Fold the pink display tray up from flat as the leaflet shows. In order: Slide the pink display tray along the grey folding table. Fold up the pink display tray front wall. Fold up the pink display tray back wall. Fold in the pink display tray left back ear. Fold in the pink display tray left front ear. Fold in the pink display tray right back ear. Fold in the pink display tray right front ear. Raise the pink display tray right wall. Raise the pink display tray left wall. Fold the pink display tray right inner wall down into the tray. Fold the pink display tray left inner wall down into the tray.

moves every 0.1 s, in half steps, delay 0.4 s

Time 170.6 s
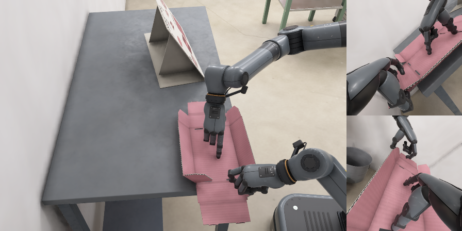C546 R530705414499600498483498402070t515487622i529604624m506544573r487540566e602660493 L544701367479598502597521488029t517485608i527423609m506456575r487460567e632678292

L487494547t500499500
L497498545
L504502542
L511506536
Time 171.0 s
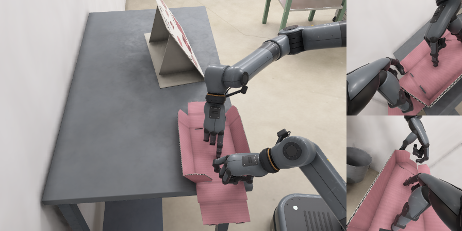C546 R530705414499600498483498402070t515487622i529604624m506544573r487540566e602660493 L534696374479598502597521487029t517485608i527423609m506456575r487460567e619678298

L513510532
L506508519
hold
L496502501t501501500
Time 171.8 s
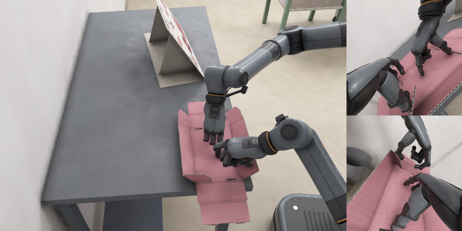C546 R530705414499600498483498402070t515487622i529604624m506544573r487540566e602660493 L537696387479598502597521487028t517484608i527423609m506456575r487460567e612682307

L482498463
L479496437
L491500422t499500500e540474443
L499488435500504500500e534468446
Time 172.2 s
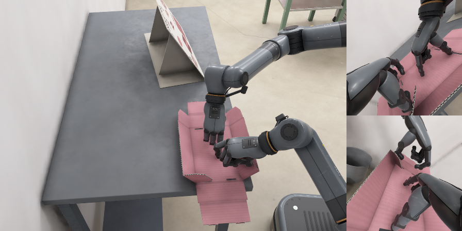C546 R530705414499600498483498402070t515487622i529604624m506544573r487540566e602660493 L537696387479598502597521487029t518485608i527423609m506456575r487460567e612682307

L496452472500516498500
L491434506497530495500
L488450521494544491500
L487472525494554489500
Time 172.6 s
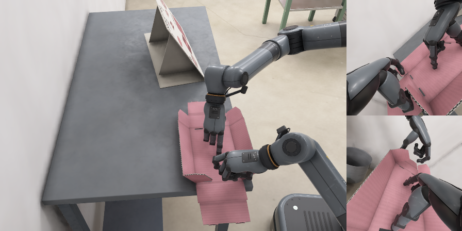C546 R530705414499600498483498402070t515487622i529604624m506544573r487540566e602660493 L535695373479598502597521487029t518485608i527423609m506456575r487460567e618678299

L485484525494558491500
L483486528496560491500
L483488528496558489500
L486492523496548491500
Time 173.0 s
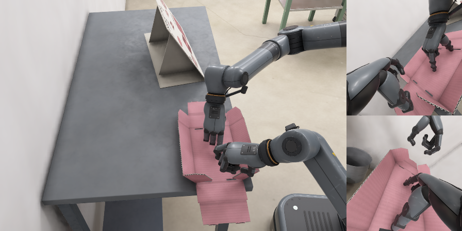C546 R530705414499600498483498402070t515487622i529604624m506544573r487540566e602660493 L534683374484599505591516461029t517485608i527423609m506456575r487460567e615670293

L490496512499526494500
L495500505500508498500
hold
hold
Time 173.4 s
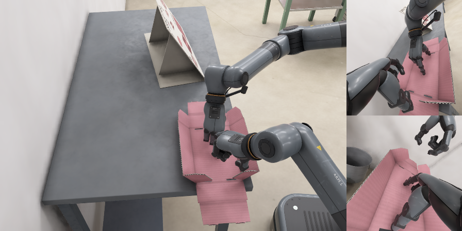C546 R530705414499600498483498402070t515487622i529604624m506544573r487540566e602660493 L532679379494600505567508426029t517485608i527423609m506456575r487460567e607661293

R501506504t502503501i500498501 Lt499504505i500495505
R499480506t502502501i500499501m500500501 L493508505500504498500t500509512i501490513
R497436507t502499500i500501500r500500501 L491524526498522498500t500514515i501486515
R494400511500506500500m500500501 L492540551496542499500t500517510i501488510
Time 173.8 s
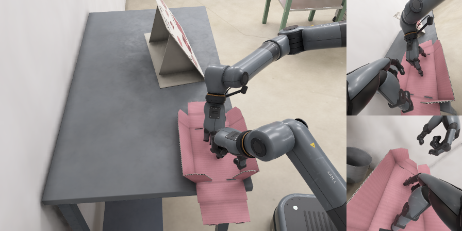C546 R530705414499600498483498402070t515487622i529604624m506544573r487540566e602660493 L532679380495600505561507421029t517485608i527423609m506456575r487460567e604660294

R476408523500524500500m500500501 L492552561495550497500t500515503i501486503
R452436534500544500500 L489562557495548497500
R440466534500556498500 L491580538498534498500t500505499i501493499
R433484534500560500500 L496594519498516498500
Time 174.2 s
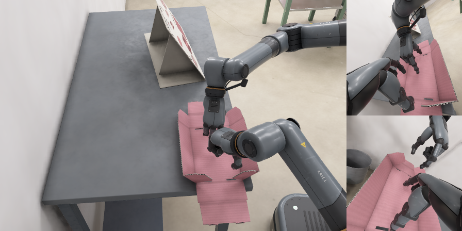C546 R529696415500600498481498402069t517488622i529604624m506544574r487540566e602658494 L530683384497600504551505414048t517497622i528408624m506456575r487460567e602660296

R437498533502560500500 L501572504
R437498533502560500500 L502546500
R435500533502560500500 L500530500500500502500
R439500533502558502500 L500526500
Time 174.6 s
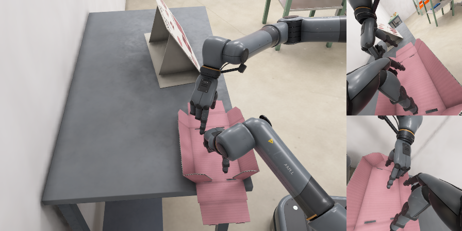C546 R519684422501600499450499414070t517488622i529605624m506544575r487540567e601651496 L529698395500600502523502403066t517510623i529397624m506456575r487460567e594663307

R461504520502536502500 L502526498t500497501i500503501
L501526496t500492502i499507502m500500497r500500498
Lt501490503i500509502r500500497
R496504501500500500500 Lm500500497r500500497
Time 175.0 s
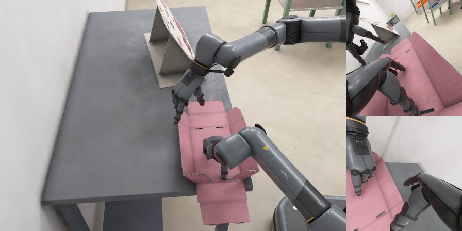C546 R505683429501600499417501445070t517488622i529605624m506544575r487540567e598650493 L529706395499600502523502403069t516513622i529397625m506456575r487460567e595667309

R493508505500502500500t500502501i500498501 Lt501491503i500507502m500500497r500500497
R486528531500516500500t500508501i499492501e508504511 Lt501492502i500505501m500500497r500500497
R479550557500530500500t500512501i499489501 Lt501493502i500503501m500500497r500500497
R480564565500532500500t500513501i499488500 Lt501495502i500502501r500499498
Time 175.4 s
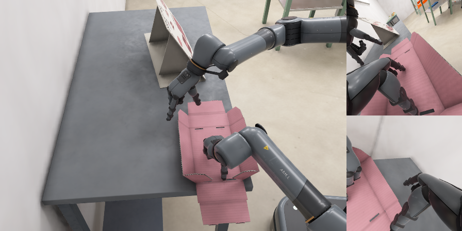C546 R502683431501600500411501454070t517488622i529605624m506544575r487540567e597650492 L529706395499600502523502403069t516513622i529398625m506456572r487460564e595667309

R491572557500528502500i499488494 Lt501496502i500501500r500499500
R511580535502518502500i499488488 Lt501496502m500500501r500500502
R531576510i499489485 Lt501496501i500499500m500500502
R540534504500502500500t500501496i500497493 Li500499500m500500503r500500502
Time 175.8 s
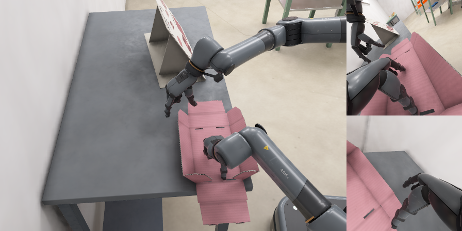C546 R500690439501600500406501467057t517496623i528595625m506544575r487540567e599651493 L529706395499600502523502403068t516512622i529399625m506456569r487460561e595667309

R542486504t500506491i500498496 Lm500500503r500500502
R546470497t501511484 Lt500497501
R546466485t501512494i500495499m500500499r500500499 Lm500500502r500500502
R539470470t500511506i499490498m500500497r500500497e509490516
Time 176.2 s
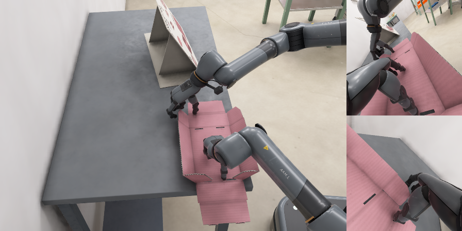C546 R504704446500600500402500478041t517503624i527578611m506544575r487540567e605659497 L529706395499600502523502403069t516513622i529399625m506456570r487459562e595667309

R533478459t500513510i499484495
R519486453t500509505i499489495m500500497r500500497
R507494452t500489495i501509501m500500502r500500503
R495498452t499490487i501516504m500500503r500500503
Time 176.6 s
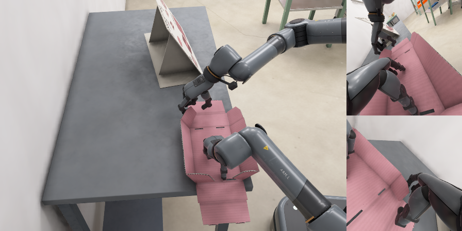C546 R514698444499600500402499478027t518516613i527577610m506544574r487540566e611659503 L529706395499600502523502403069t516512621i529398625m506456573r487459565e595667309

R485502456i501516503 Lm500500501
R480508463t500498493i501509501
R480512469 Lr500501501
R486510482t500500499i500502500
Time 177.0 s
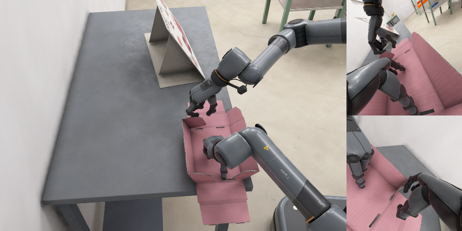C546 R519695434500600500402500479022t518519618i526571608m506544573r487540565e610659502 L529706395499600502523502403069t516512621i529398625m506456573r487459565e595667309

Ri500499500
hold
Ri500497500
Ri500497499
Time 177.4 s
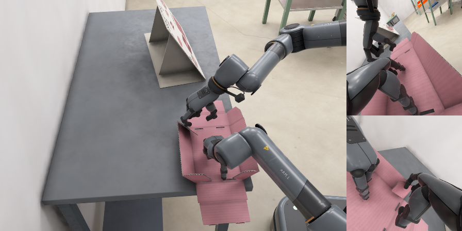C546 R516696427500600500402500478032t517515608i527583610m506544575r487540566e605660496 L529706395499600502523502403069t516512621i529398625m506456574r487460566e595667309

Ri500496499
R494504499
R492506500i500497500
R492506500
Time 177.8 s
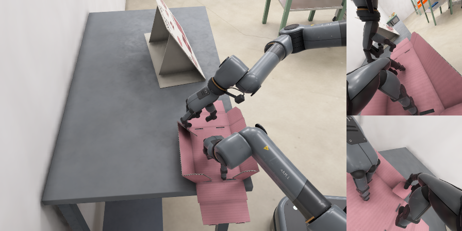C546 R516696427500600500402500478030t517515608i527581610m506544575r487540566e604660495 L529706395499600502523502403069t516512621i529398625m506456574r487460566e595667309

hold
hold
R506498529
R514492560
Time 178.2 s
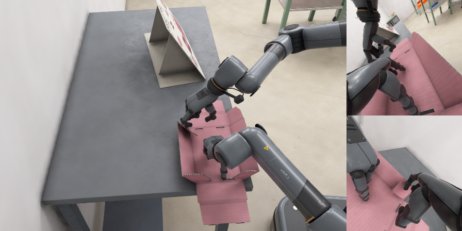C546 R515696427500600500402500478028t517515608i527577609m506544575r487540566e604660495 L529706395499600502523502403069t516512621i529398625m506456574r487460566e595667309

R507496576i500501500
R501502577500500502500
R530508567498500513500e567496560
R566512554494500524500
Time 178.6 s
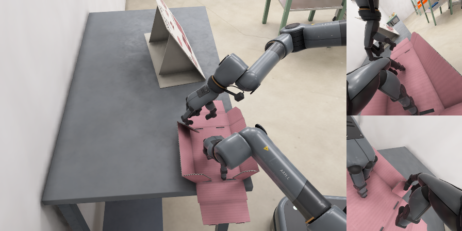C546 R516696431500600500402500478028t517515608i527576609m506544575r487540566e606660497 L529706395499600502523502403069t516512621i529397625m506456574r487460566e595667309

R585520540495500525500
R591532525496498519500
R584546504498498511500
R573552487
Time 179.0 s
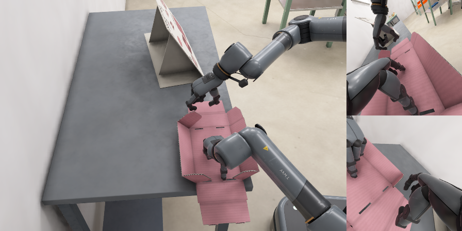C546 R522696447492600499403492478028t517515608i527577609m506544575r487540566e616659508 L529706395499600502523502403069t516512621i529397625m506456574r487460566e595667309

R546536462
R513510444
R480486461
R458472486
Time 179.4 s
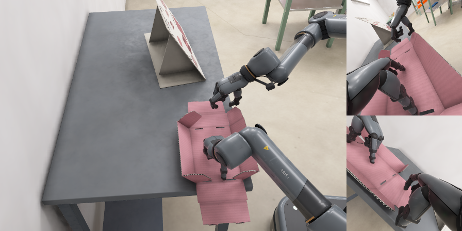C546 R541703451479598496405479478028t517515608i527577609m506544575r487540566e640662519 L529706395499600502523502403069t516512621i529398625m506456574r487460566e595667309

R449466492
R448466484
R453470469
R461476457
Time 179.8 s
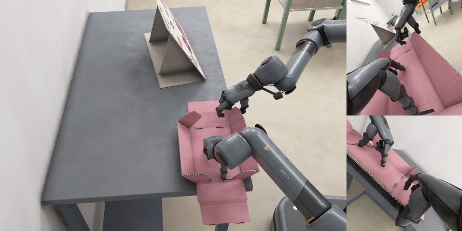C546 R542703443480598496405479478029t517515608i527577609m506544575r487540566e640667515 L529706395499600502523502403069t516512621i529397625m506456574r487460566e595667309

R476486452e458504472
R491492453498502500500e469506476
R503498455
R510504459500500500500
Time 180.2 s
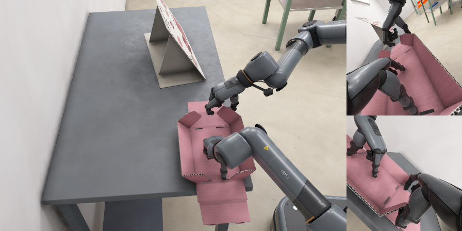C546 R533696438480598496405480478029t517515608i527577609m506544575r487540566e629667511 L529706395499600502523502403069t516512621i529397625m506456574r487460566e595667309

R513508465
R515510471t502500500
R509510482
hold
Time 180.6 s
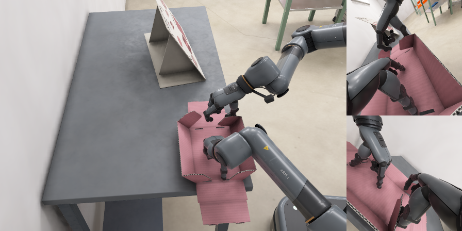C546 R532694428480598495404479479029t516515608i527577609m506544575r487540566e622668506 L529706395499600502523502403069t516512621i529397625m506456574r487460566e595667309

R496504499
hold
hold
hold
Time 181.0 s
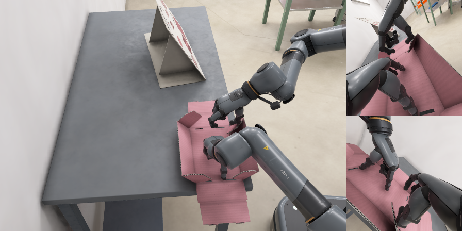C546 R535695423480598495405479479029t517515608i527577609m506544575r487540566e621671503 L529706395499600502523502403069t516512621i529397625m506456574r487460566e595667309

R484496530
R473492558
R480496575
R489502580500496500500t499500500
R486500574501476496500e533446551
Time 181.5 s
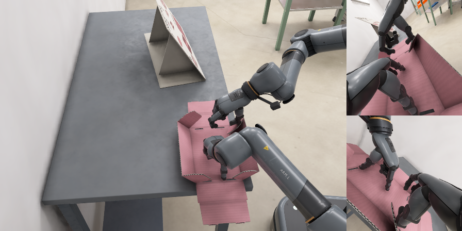C546 R535695423480598495405479479029t518515608i527577609m506544575r487540566e620671503 L529706395499600502523502403069t516512621i529397625m506456574r487460566e595667309

R477494570504456491500e516420552
R474492564505448493500e504416540
R475494558505446495500e495426525
R476500545505446497500e486446511
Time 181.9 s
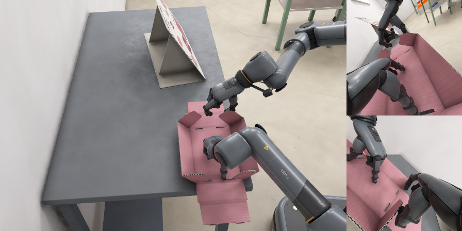C546 R532694437480598495405479477029t518515608i527577609m506544575r487540566e627666511 L529706395499600502523502403069t516512621i529397625m506456574r487460566e595667309

R479506537506446501500e482472500
R482512530507446503500
R484514524507446505500
R485516519505444505500
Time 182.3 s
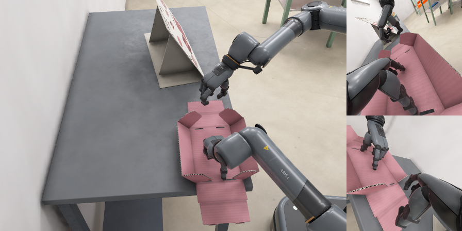C546 R528693451486599493419485444029t517515608i527577609m506544575r487540566e628649519 L529706395499600502523502403069t516513621i529397625m506456574r487460566e595667309

R485524519507446507500
R488544513507454505500
R491562504505464503500
R491558498502482502500
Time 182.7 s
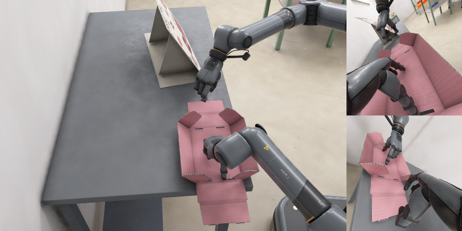C546 R524695459486599493448487416029t517515608i527577609m506544575r487540566e623646518 L529706395499600502523502403069t516513621i529397625m506456574r487460566e595667309

R495542497502494502500
R498522498
hold
hold
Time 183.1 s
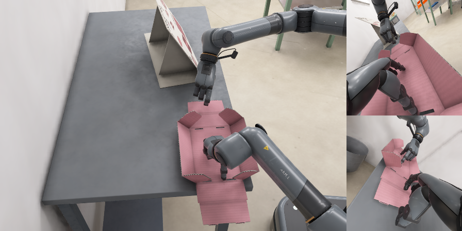C546 R522703461485598492481489402029t517515608i527577609m506544575r487540566e616651512 L529706395499600502523502403069t516513621i529397625m506456574r487460566e595667309

hold
hold
hold
R496504499
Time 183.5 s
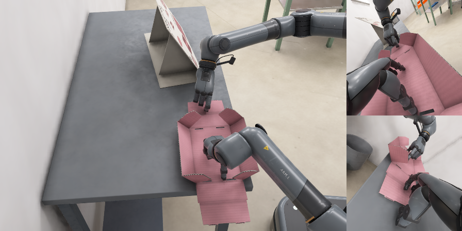C546 R522708461484598492484489402028t517515608i527577609m506544575r487540566e616653510 L529706395499600502523502403069t516513621i529397625m506456574r487460566e595667309

R497506495
R496506489
R497504486500500498500t501499500
R497504484
R496504489
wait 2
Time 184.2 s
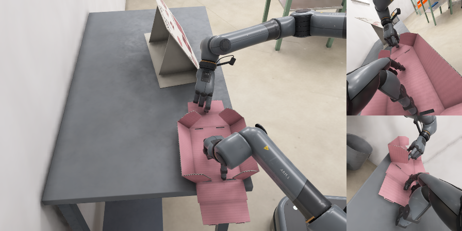C546 R522708459484598492484490402028t517515608i527577609m506544575r487540566e615654510 L529706395499600502523502403069t516513621i529397625m506456574r487460566e595667309

R497502495t500501500
R496500493
R496500493
R496498493
R495496495
R496496499t501502499
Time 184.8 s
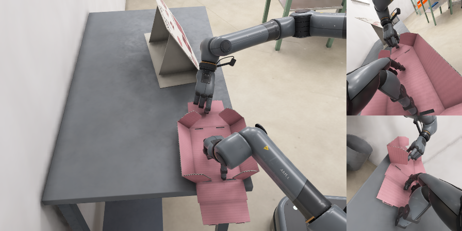C546 R522708458484599493484490402030t517514608i527577609m506544575r487540566e615654510 L529706395499600502523502403069t516513621i529397625m506456574r487460566e595667309

R495498513
R495500525t501503498
R495508525t500501499
R496514511t499499500
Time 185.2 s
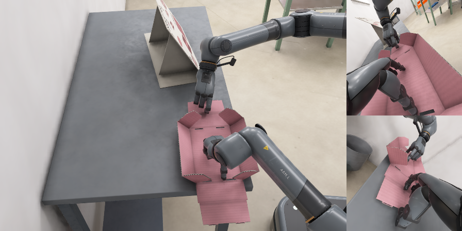C546 R522707458485599492484490402030t517514609i527577609m506544575r487540566e615653510 L529706395499600502523502403069t516513621i529397625m506456574r487460566e595667309

R497514495
R496510482
R498508478
R497506476
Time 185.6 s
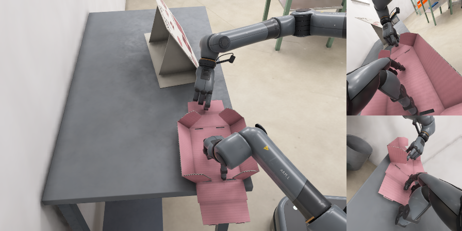C546 R522707462484598492484490402027t518517607i527577609m506544575r487540566e616653510 L529706395499600502523502403069t516513621i529397625m506456574r487460566e595667309

R496496482500502500500t501500500
R496484491498504498500
R496466491487502498500
R496454489479500496500
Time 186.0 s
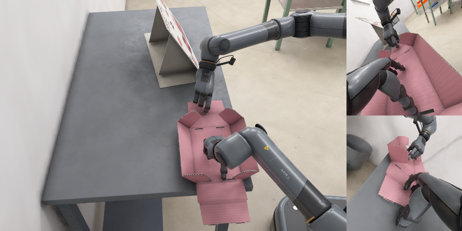C546 R522708459484598492484490402028t517515608i527577609m506544575r487540566e615654510 L529706395499600502523502403069t516513621i529397625m506456574r487460566e595667309

R496446482476498495500t502502499
R497438474476498495500e492488500
R498434462484498493500
R498436451494498491500
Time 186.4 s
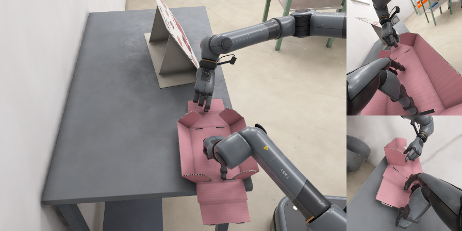C546 R522704458485598490482487403030t517514608i527577609m506544575r487540566e616653510 L529706395499600502523502403070t516513621i529397625m506456574r487460566e595667309

R498444437500496490500
R496456429504498489500
R496468421509498492500
R498482419511500496500t500501500
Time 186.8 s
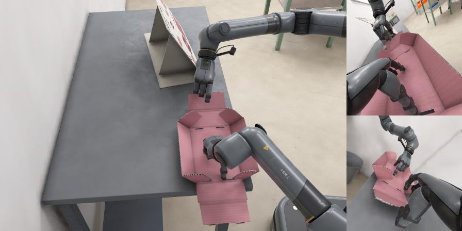C546 R522691453489596475482473405029t518515608i527577609m506544575r487540566e614651510 L529706395499600502523502403070t516513621i529397625m506456574r487460566e595667309

R500496420513502495500e473486477
R504506426514504497500e475486478
R502512428510502498500e475490474
R500514437508502498500e476498472
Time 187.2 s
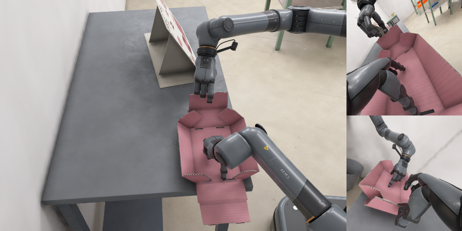C546 R523680439496597478482478404028t518515608i527577609m506544575r487540566e608647506 L529706395499600502523502403070t516513621i529397625m506456574r487460566e595667309

R497508462t499500500
R495504487502500500500
hold
hold
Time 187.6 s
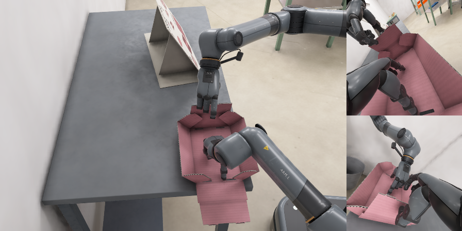C546 R524680423498599488480487403028t518516608i527577609m506544575r487540566e601644500 L529706395499600502523502403069t516513621i529397625m506456574r487460566e595667309

R495500538t500499500
R493498575
R493504587
R494512583
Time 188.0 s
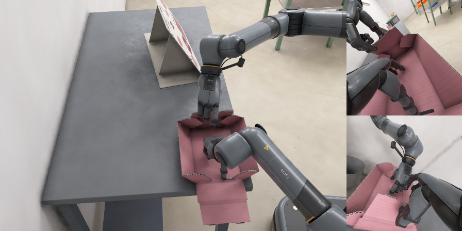C546 R525681418498599490480490403028t517516608i527577609m506544575r487540566e599644498 L529706395499600502523502403070t516513621i529397625m506456574r487460566e595667309

R493508569
R494498550
R496482529
R496468511e499478506
